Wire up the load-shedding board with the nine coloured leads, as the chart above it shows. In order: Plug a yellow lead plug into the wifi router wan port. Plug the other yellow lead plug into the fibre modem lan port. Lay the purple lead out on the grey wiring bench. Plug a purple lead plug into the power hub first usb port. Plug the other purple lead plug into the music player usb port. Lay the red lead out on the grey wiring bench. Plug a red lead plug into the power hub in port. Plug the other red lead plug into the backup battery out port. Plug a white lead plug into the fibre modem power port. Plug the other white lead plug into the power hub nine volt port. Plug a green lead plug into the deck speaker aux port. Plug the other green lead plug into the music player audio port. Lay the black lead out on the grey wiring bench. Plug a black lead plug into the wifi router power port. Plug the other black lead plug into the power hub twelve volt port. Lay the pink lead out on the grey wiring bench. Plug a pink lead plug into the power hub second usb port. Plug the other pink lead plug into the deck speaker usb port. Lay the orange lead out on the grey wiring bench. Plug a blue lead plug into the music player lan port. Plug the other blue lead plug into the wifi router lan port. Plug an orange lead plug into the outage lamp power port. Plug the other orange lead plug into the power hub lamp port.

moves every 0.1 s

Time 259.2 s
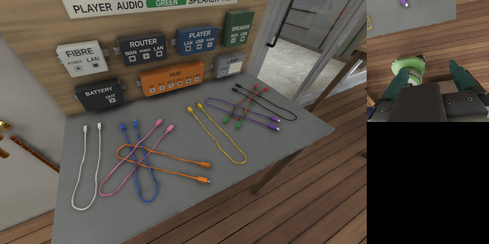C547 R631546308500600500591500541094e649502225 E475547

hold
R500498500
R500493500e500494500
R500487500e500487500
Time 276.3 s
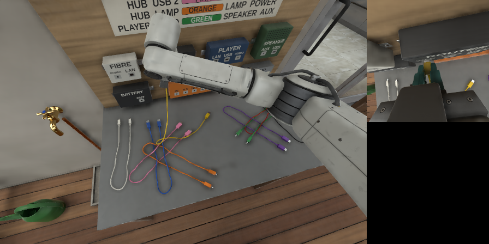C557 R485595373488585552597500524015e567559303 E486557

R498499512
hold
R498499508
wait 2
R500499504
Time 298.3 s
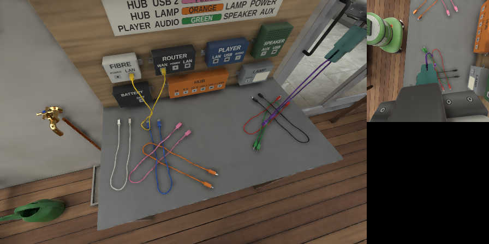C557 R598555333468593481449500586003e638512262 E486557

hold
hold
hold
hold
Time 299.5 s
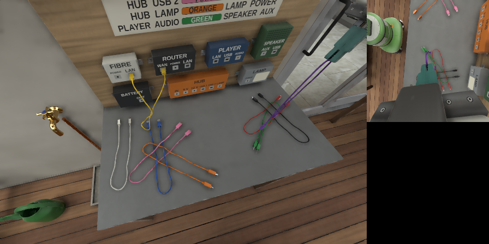C557 R598555333468593481449500586003e638512262 E486557

hold
hold
hold
hold
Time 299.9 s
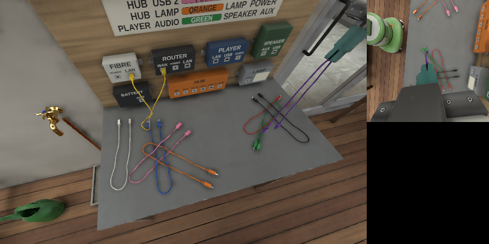C557 R598555333468593481449500586003e638512262 E486557

hold
hold
hold
hold
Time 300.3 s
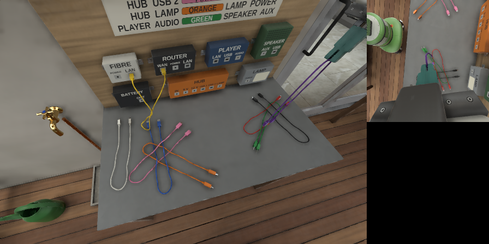C557 R598555333468593481449500586003e638512262 E486557

hold
hold
hold
hold
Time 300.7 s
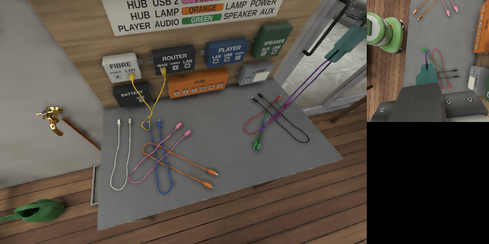C557 R598555333468593481449500586003e638512262 E486557

hold
hold
hold
hold
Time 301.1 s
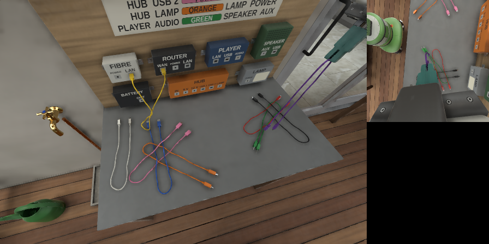C557 R598555333468593481449500586003e638512262 E486557

hold
hold
hold
hold
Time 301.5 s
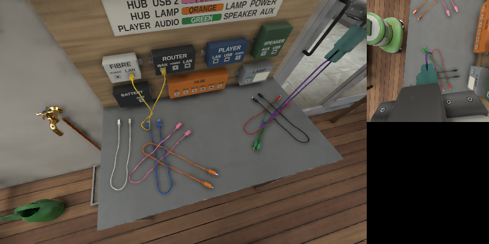C557 R598555333468593481449500586003e638512262 E486557

hold
hold
hold
hold
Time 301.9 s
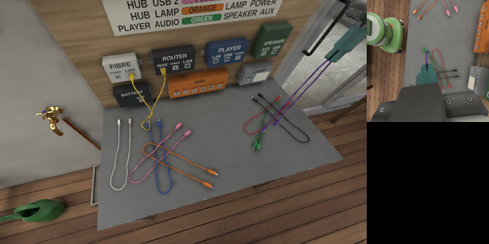C557 R598555333468593481449500586003e638512262 E486557

hold
hold
hold
hold
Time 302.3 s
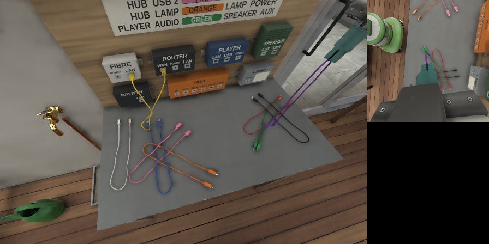C557 R598555333468593481449500586003e638512262 E486557

hold
hold
hold
hold
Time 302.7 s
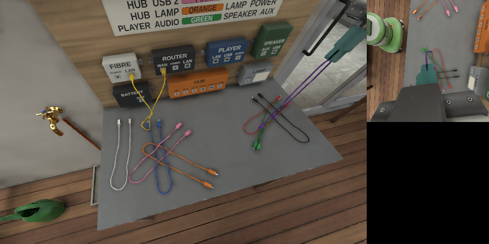C557 R598555333468593481449500586003e638512262 E486557

hold
hold
hold
hold
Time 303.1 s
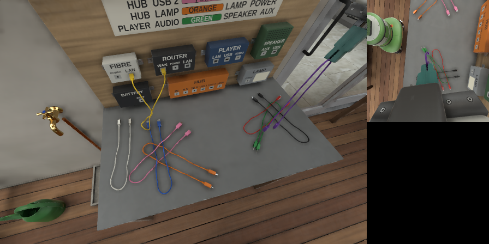C557 R598555333468593481449500586003e638512262 E486557

hold
hold
hold
hold
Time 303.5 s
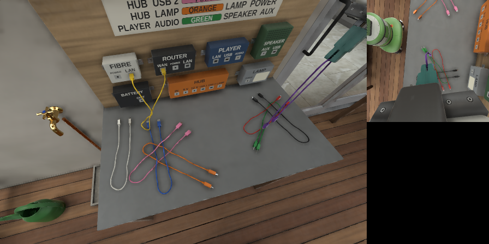C557 R598555333468593481449500586003e638512262 E486557

hold
hold
hold
hold
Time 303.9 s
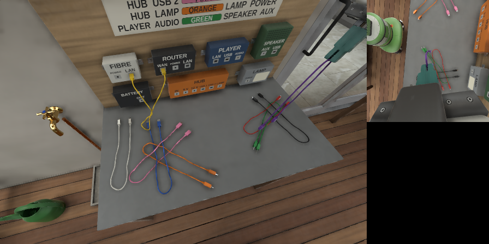C557 R598555333468593481449500586003e638512262 E486557

hold
hold
hold
hold
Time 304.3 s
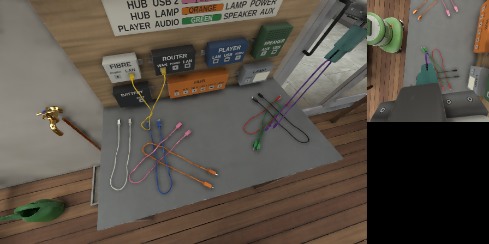C557 R598555333468593481449500586003e638512262 E486557

hold
hold
hold
hold
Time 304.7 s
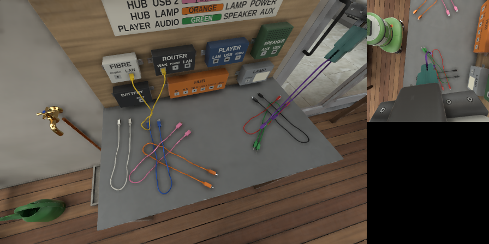C557 R598555333468593481449500586003e638512262 E486557

hold
hold
hold
hold
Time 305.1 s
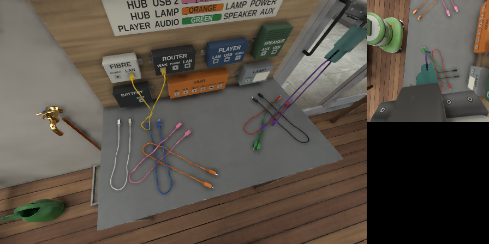C557 R598555333468593481449500586003e638512262 E486557

hold
hold
hold
hold
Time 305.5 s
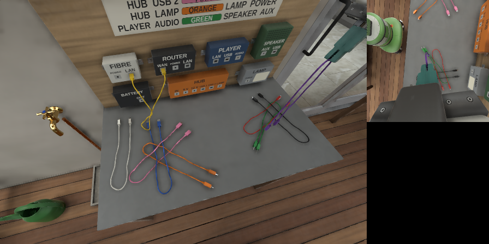C557 R598555333468593481449500586003e638512262 E486557

hold
hold
hold
hold
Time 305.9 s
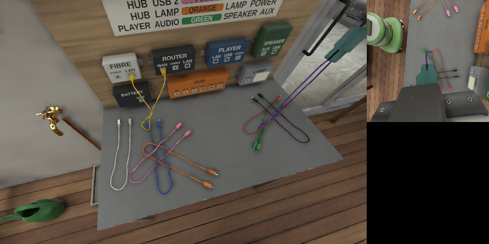C557 R598555333468593481449500586003e638512262 E486557

hold
hold
hold
hold
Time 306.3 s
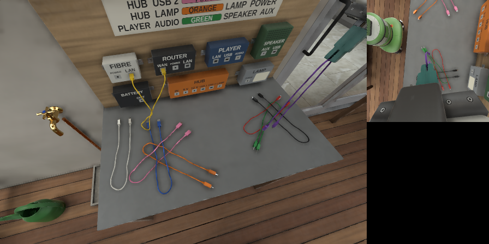C557 R598555333468593481449500586003e638512262 E486557

hold
hold
hold
R498498501
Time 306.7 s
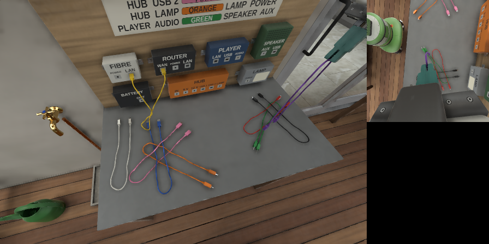C557 R598555333468593481449500586003e638512262 E486557

R495496502
R491493504
R487491506500501500500
R482489508
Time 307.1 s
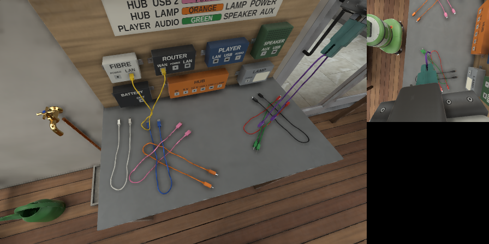C557 R593552335468593481450500586003e636511264 E486557

R477489510500502500500
R472489513
R467488516501502500500e484490519
R461489518501502500500e480490523
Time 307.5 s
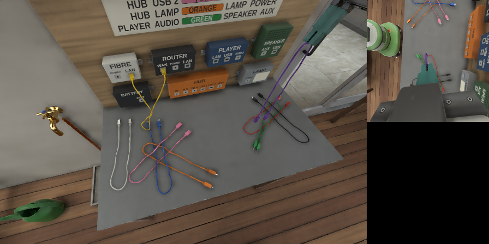C557 R583548340467593482451500587003e631508271 E486557

R458491519500503500500e477491525
R457496520500503500500e475495526
R458501519500503500500e475498525
R461510516500503501500e479503521
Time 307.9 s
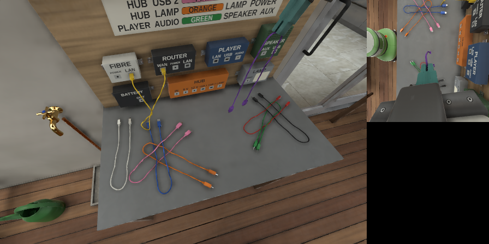C557 R563547349467593483455501589003e621505282 E486557

R465516512501503500500
R472522505501503500500
R478525498501503499500
R485529490501504499500
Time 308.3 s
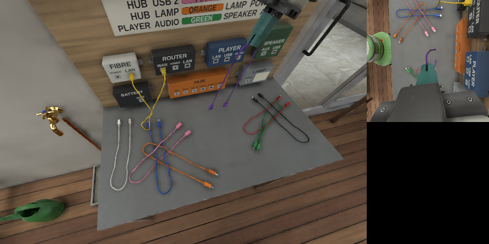C557 R552557351467593485459500591003e616509287 E486557

R491531482501503498500e511510493
R499534474501503498500e518509486
R504536468501503498500e523510480
R508537462501503497500
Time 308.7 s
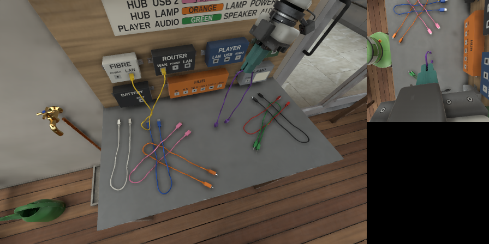C557 R551572339470594488464500593003e623514282 E486557

R510537458502503496500
R511537455502503496500
R512538453501503496500e523511472
R512539453501503496500e520510473
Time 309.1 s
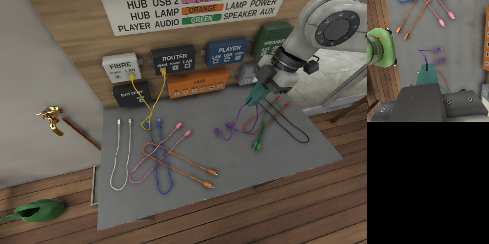C557 R556588321475596492468500595003e633520270 E486557

R512540454501503496500e518513473
R511543457501503496500
R511545460501503496500
R509547464501502496500
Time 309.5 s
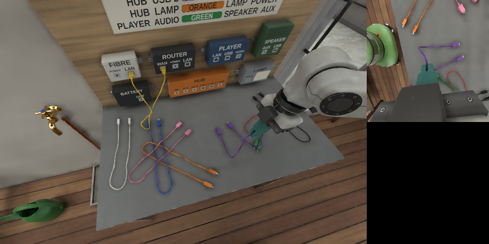C557 R561605303480598494472500596003e640525259 E486557

R508551468501502496500
R506551473501502496500
R506549476501502496500
R505545480501502496500
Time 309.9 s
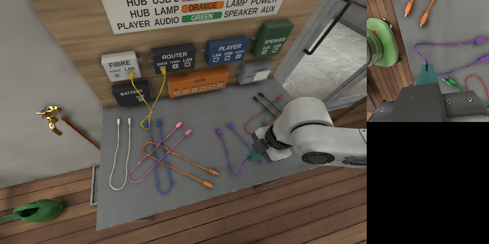C557 R563626292486599496475501597003e642540253 E486557

R504541483501501497500
R503535487501501498500
R503531490501501498500
R502526494
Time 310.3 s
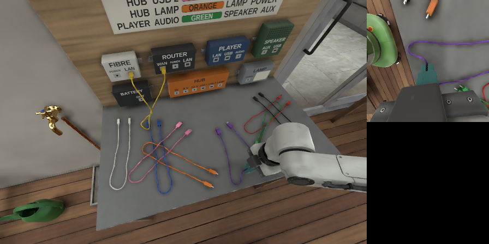C557 R565639287489599497476500597003e641551249 E486557

R501521496
R501515498500500499500
R500510498500500499515
R500505499
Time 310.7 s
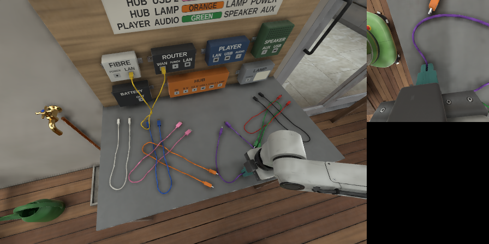C557 R565647286490599497476500597004e640556248 E486557

hold
R500500500
hold
hold
R500499500500500500522
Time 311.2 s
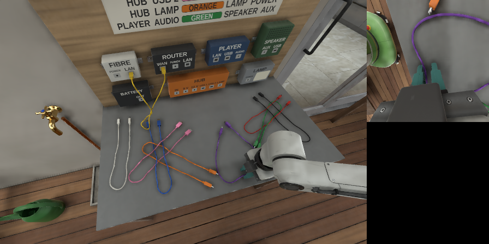C557 R565647286490599497476500597018e640556248 E486557

R500494500
R500488500500500500518
R500483500
R500479500
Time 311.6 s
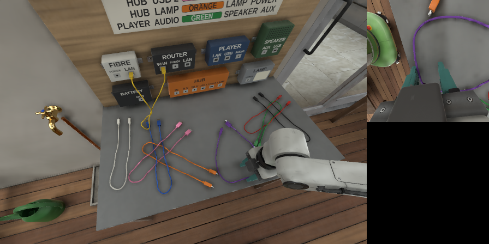C557 R565643286490599497476500597045e640554248 E486557

R500473500
R500469500
R500479500
hold
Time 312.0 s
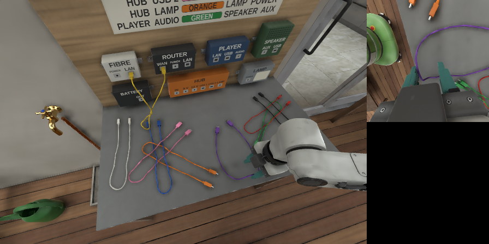C557 R565632286490599497476500597045e642547249 E486557

hold
hold
R500514500500524500500
R500527500500548500500
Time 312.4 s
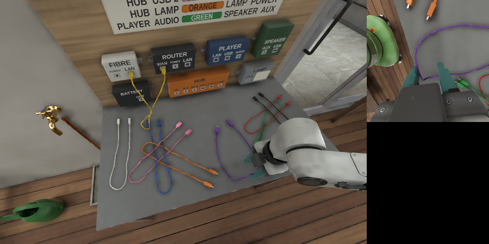C557 R565632286490599498479500598045e642550247 E486557

R500526499500559500500
R500516499500556500500
R500504500501536500500
R500495500
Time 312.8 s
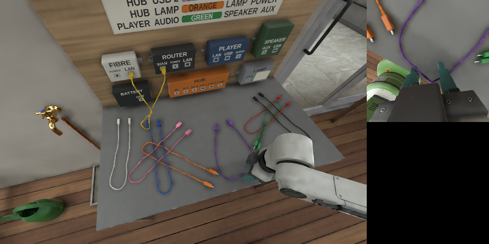C557 R565641286491599506558500582045e638570231 E486557

R500490500500502499500
R500490500
R500490500
R500490500
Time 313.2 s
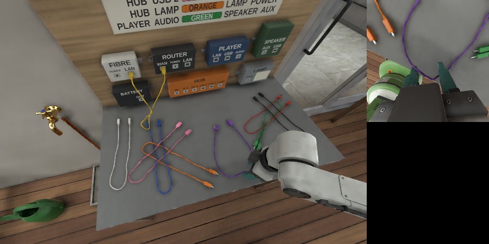C557 R565638286492599506559500581045e638569232 E486557

R500490500
R500490500
R500490500
R499490500
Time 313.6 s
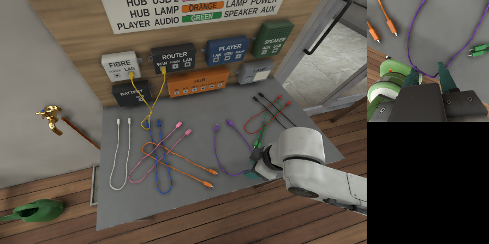C557 R565633286492599506559500581045e639567233 E486557

R499490500e499503498
R499491500500499500500e486531480
R499491500e465563463
R500490500e448575459
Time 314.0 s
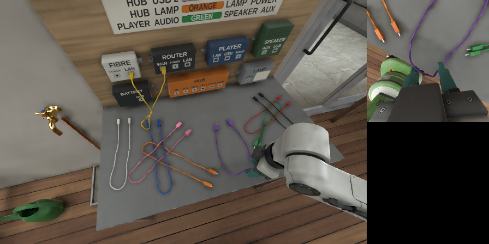C557 R565630286492599506558500581045e633579225 E486557

R501491501e444565469
R501492501e445551480
R500494501e454537489
R500497500e473519495
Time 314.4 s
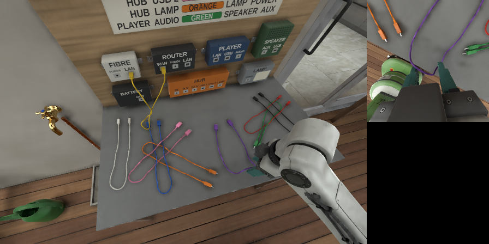C557 R565626286491599506558500581045e611601216 E486557

hold
hold
R500500500500501500500
hold
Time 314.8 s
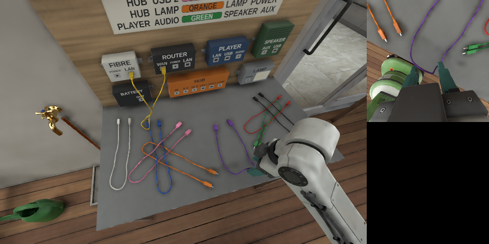C557 R565626286492599506559500581045e609603215 E486557

hold
R491516493500500500525e517489497
R490533487e533476493
R523537492e537469480
